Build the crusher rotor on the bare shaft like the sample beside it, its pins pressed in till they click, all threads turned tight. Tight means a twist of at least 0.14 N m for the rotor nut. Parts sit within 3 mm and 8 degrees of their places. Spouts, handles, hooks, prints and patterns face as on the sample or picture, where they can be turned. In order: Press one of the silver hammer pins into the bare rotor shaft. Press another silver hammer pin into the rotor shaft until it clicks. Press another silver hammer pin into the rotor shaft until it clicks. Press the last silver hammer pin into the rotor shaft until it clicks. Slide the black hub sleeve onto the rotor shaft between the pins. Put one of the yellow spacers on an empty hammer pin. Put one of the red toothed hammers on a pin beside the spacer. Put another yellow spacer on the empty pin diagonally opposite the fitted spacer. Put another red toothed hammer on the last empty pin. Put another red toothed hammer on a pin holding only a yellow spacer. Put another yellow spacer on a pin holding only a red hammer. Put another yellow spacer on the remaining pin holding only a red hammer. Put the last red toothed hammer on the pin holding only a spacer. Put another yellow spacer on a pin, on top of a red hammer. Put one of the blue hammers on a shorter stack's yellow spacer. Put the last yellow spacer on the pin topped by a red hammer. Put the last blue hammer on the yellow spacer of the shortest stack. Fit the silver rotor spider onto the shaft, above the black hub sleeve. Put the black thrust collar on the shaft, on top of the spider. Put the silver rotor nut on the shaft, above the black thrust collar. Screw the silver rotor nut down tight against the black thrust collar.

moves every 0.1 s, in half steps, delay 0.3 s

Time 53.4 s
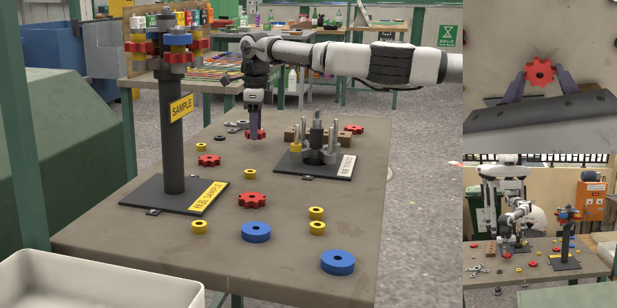C518 R517589566501600500520500598055e581533502

R572446450500508498500
R574454448500508498500
R572466450500508500500
R563482456500508500500
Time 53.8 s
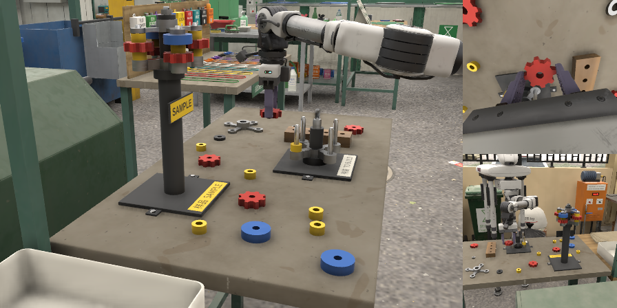C518 R528574558500600500526500597055e582525486

R543504470500506498500
R523522483500504498500
R509520494
hold
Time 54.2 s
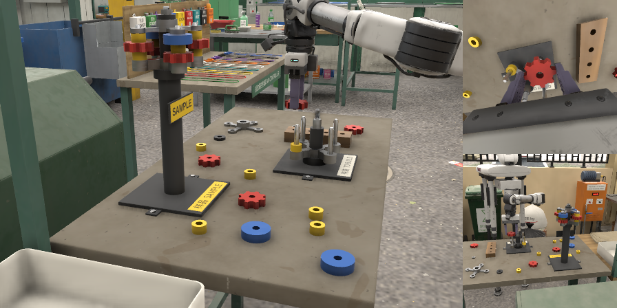C518 R542567548500600500532500595055e586521469

hold
R500508500
R498520500
R498532500500498500500
